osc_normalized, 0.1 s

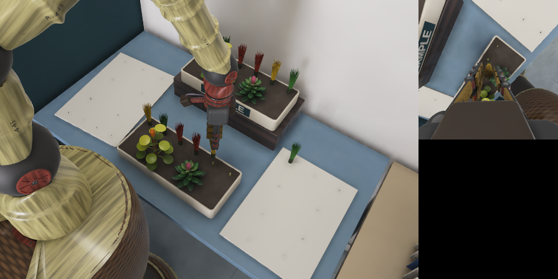R 463 -117 197, 0 0 -100, -79 -61 0, 27. Base. Camera -54 -436 1053, 48 32 -82, 58 -81 3

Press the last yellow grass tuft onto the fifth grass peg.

[0.000, 0.001, -0.044, 0.014, 0.000, 0.000, 0.98, 0.000, 0.000, 0.000]
